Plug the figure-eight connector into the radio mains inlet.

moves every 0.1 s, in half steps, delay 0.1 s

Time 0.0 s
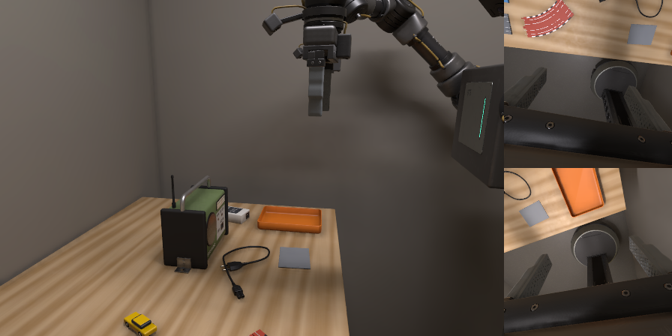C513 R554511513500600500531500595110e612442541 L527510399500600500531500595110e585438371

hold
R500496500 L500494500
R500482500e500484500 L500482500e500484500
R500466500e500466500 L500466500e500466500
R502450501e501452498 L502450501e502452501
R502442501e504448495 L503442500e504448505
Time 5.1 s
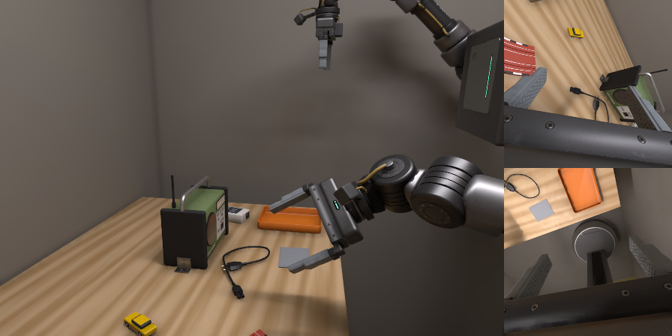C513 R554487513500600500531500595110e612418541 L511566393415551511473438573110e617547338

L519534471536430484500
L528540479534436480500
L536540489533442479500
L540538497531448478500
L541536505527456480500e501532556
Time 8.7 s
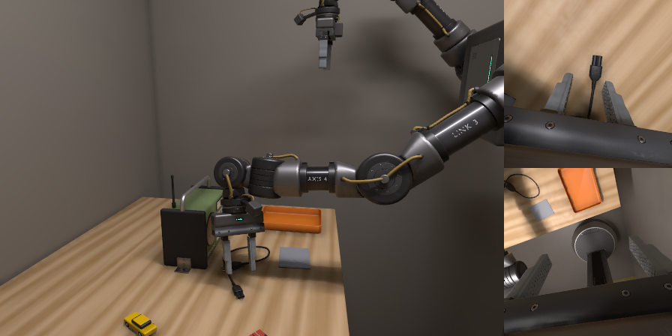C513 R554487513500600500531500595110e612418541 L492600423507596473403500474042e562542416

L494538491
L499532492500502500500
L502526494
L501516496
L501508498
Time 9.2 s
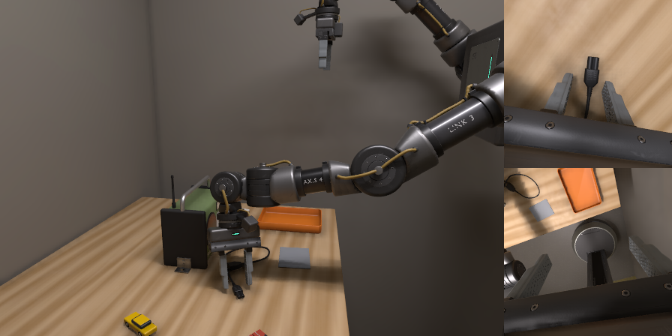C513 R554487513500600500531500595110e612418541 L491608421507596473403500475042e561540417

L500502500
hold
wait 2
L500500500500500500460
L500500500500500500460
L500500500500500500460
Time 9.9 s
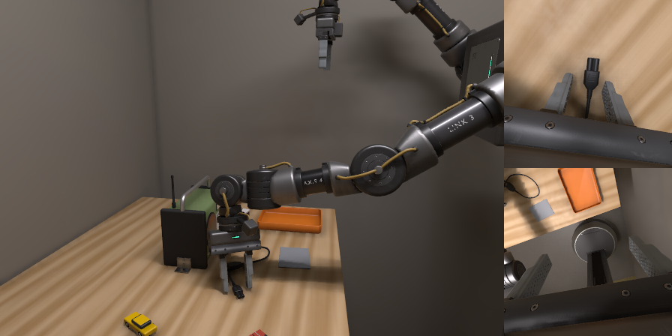C513 R554487513500600500531500595110e612418541 L491609421507596473403500475039e561540417

L500498500500500500461
hold
hold
L499486502502500504500
L496462502504500511500
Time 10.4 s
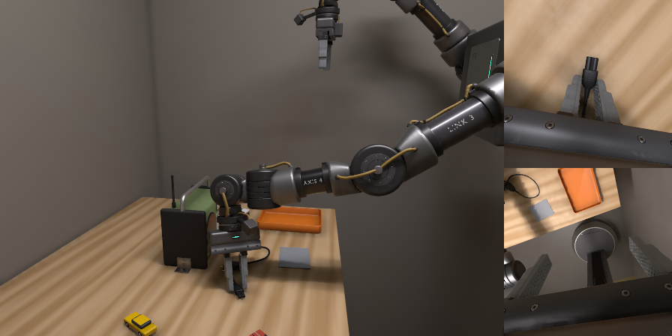C513 R554487513500600500531500595110e612418541 L491609421507596473403500475019e561540417

L496432502507502520500
L494408501509506529500
L495398504507512535500
L492398507506518536500
L493402512503524532500
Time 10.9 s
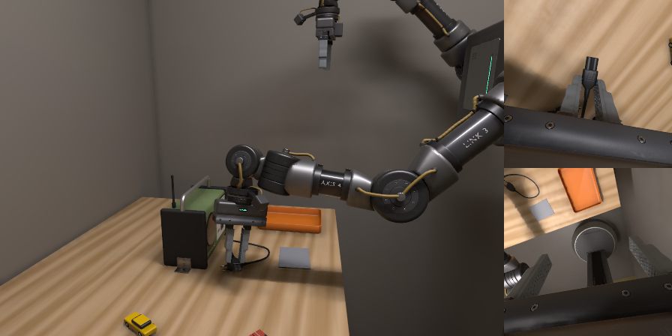C513 R554487513500600500531500595110e612418541 L489587422481596480404478482019e571552408

L494408515500528527500
L496416522493532520500
L498424526489536512500
L501434533486538505500
L502446538484538501500e488488526
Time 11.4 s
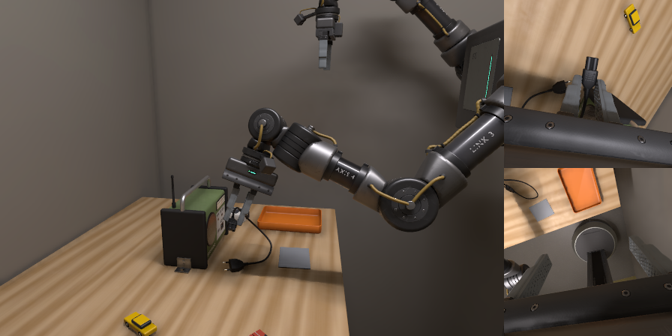C513 R554487513500600500531500595110e612419541 L488569427463591483407464506019e572554406

L504458542483538500500e489486532
L505466544482538497500e489486532
L504472545484538495500
L504478548483538493500
L506482549483538493500
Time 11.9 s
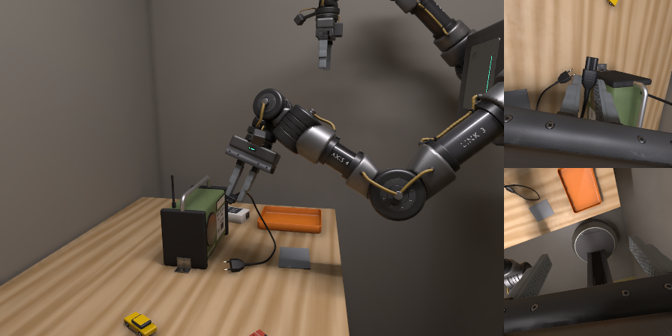C513 R554487513500600500531500595110e612418541 L489560437459590483414468540019e569551413

L506486552486540492500
L508490553486540492500
L506492552488540493500
L508496553488538493500
L507500555489538492500
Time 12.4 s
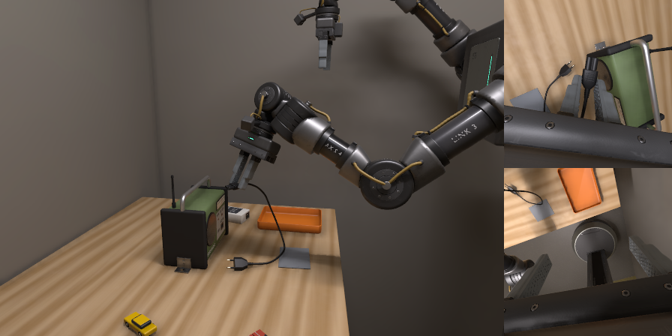C513 R554487513500600500531500595110e612418541 L491558450460590486432481571019e568547423

L507502555489540492500
L505504554490540490500
L506508552490540490500
L506512552492540491500
L506518552493542492500
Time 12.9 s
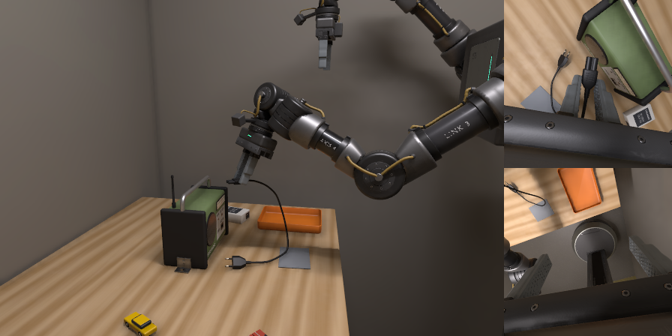C513 R554487513500600500531500595110e612418541 L492559462462592490456492589019e568545430

L506520549493540492500
L504526545493540492500
L504532545496540492500
L502544541496542492500
L502554538498542493500
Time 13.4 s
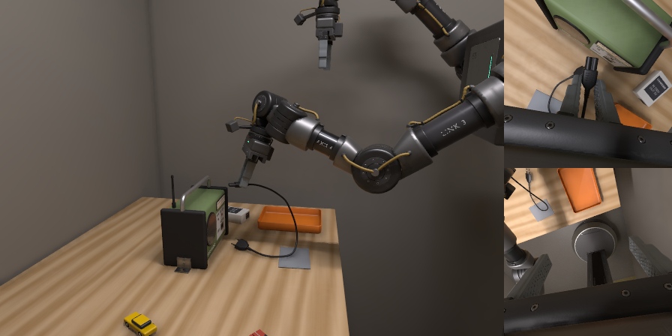C513 R554487513500600500531500595110e612418541 L493566474467594498491499600019e569543436

L499570532498542496500
L497590525500538500500
L494600518502532501500
L493602512502520501500
L492586504e489498477
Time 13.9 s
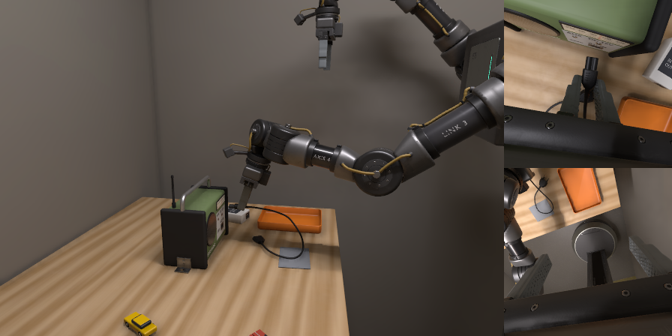C513 R554487513500600500531500595110e612418541 L492585480469595506519500598019e569545434

L494568501500502500500
L494544498
L493528500
L493514500
hold
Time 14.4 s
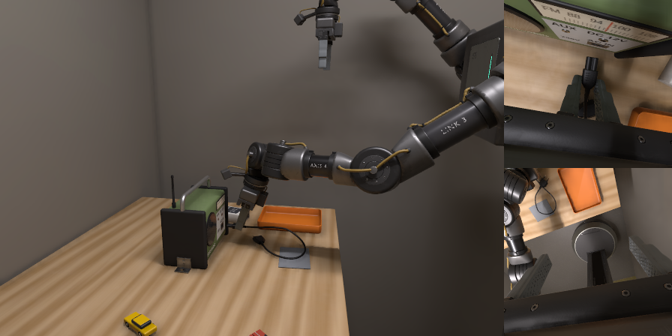C513 R554487513500600500531500595110e612418541 L490598481469595507521500598019e567543431

hold
hold
hold
hold
hold
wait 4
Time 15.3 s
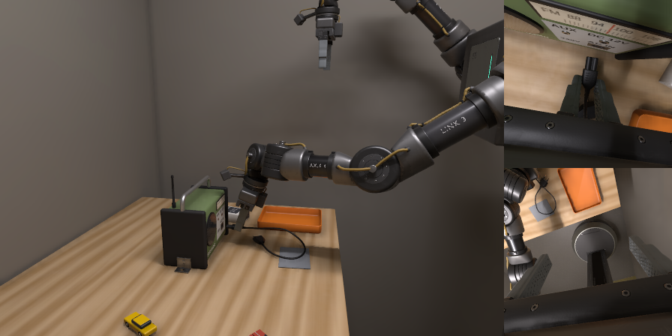C513 R554487513500600500531500595110e612418541 L490598481469595507521500598019e567543431

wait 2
L494500505500504497500
L490500507498508496500
L487498508
L489500504
L490498503
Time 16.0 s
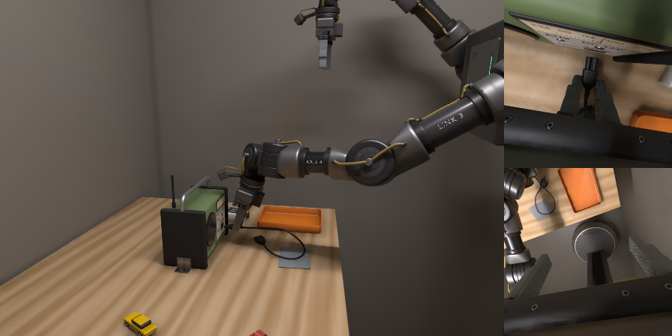C513 R554487513500600500531500595110e612418541 L489599482471595507524500597019e565540433

L493498502
L493498502
L493498502
L494500501
L494500501
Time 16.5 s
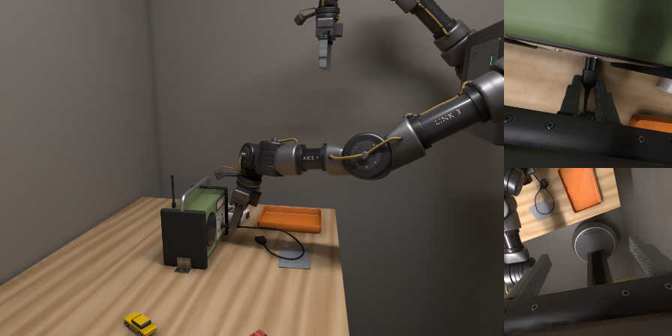C513 R554487513500600500531500595110e612418541 L486598482471595507524500597019e563536434

hold
hold
hold
L492498501500498500500
L486498502500496500500
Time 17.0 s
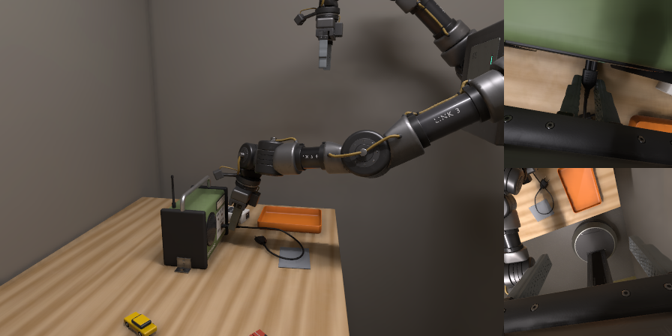C513 R554487513500600500531500595110e612418541 L486599482471596507524500597019e562535435

L482498504502494501500
L478498503
L479498502500496503500
L479498502
L478498503
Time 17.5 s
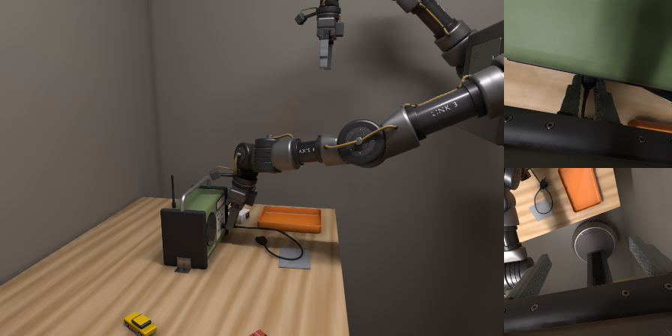C513 R555487513500600500531500595110e612418541 L484598483472596506521500598019e560530438

L475498504
L475498504
L478498503
hold
hold
